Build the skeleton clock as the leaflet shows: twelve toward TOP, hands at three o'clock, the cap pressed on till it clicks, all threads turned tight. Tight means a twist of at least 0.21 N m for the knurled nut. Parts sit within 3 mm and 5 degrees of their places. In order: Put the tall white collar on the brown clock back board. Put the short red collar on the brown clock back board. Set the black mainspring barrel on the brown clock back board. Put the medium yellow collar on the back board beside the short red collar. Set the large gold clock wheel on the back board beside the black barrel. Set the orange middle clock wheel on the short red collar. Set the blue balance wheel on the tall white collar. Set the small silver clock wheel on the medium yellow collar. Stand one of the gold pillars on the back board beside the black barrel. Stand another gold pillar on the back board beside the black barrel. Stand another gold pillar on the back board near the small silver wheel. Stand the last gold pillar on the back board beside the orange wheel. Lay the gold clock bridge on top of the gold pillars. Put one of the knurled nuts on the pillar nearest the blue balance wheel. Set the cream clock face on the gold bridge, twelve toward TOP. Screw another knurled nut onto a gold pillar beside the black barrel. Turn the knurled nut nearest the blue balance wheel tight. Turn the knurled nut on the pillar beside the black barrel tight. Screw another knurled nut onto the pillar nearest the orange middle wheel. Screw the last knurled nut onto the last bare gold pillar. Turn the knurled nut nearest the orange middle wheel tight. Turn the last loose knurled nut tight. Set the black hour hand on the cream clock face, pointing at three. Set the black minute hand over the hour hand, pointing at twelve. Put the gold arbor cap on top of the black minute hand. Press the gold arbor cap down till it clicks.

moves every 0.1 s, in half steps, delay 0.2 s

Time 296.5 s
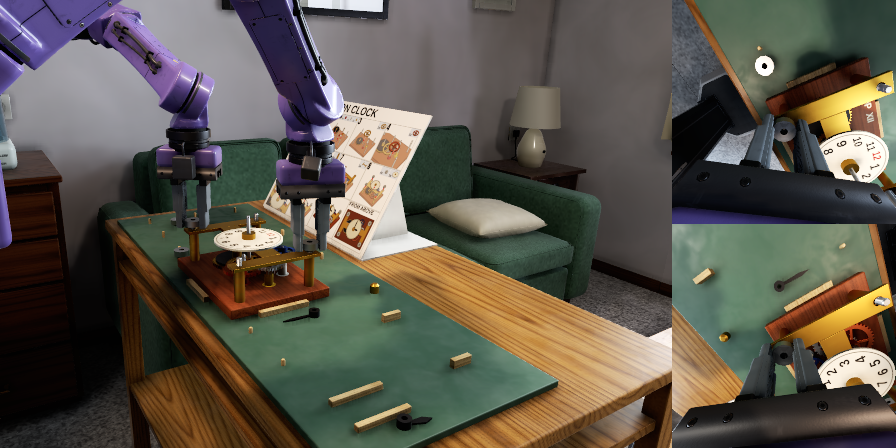C517 R491571455500600500403500477025e464465395 L441571479500600500599500487027e383485530

L500502500500638500500
L500502500500638500500
L500502500500638500500e494538513
L500502500500630500500
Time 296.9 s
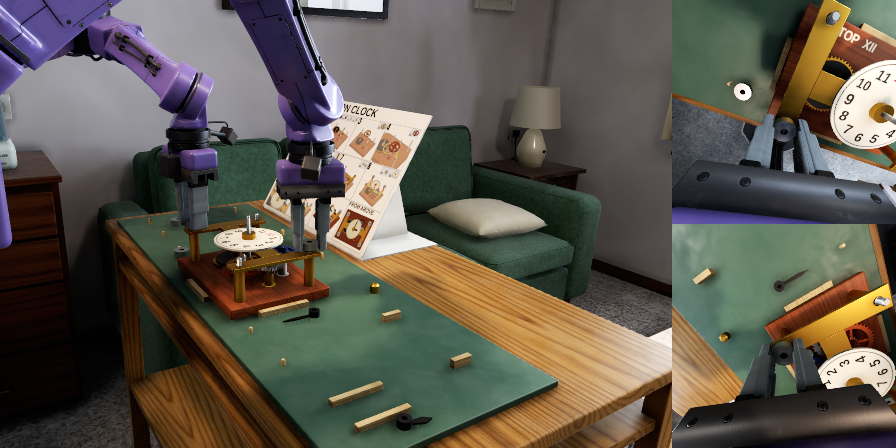C517 R491571455500600500403500477025e464465395 L441571479500600500553500416027e382494534

L500502500500594500500
L500502500500552500500
hold
hold
